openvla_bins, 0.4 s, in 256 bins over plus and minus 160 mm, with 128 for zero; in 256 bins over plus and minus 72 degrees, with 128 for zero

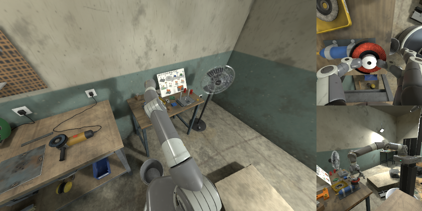R -69 25 1095, 0 74 67, 40 62 -68, 34, tips 0 -30 158, 30 94 176, 0 28 160, -30 94 176. Base. Head -8 43. Camera 875, 0 -74 -68

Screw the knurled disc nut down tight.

128 128 128 128 139 139 74 128 122 129 128 133 126 128 135 129 128 133 126 128 128 128 128 128
